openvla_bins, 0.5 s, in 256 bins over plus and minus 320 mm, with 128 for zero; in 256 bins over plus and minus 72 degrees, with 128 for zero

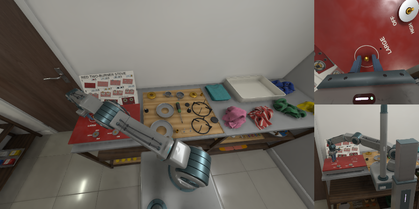R -478 89 787, 1 63 77, -38 72 -58, 32. Base. Camera 759, 0 -63 -78

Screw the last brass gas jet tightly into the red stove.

141 119 112 128 107 103 50 128 128 128
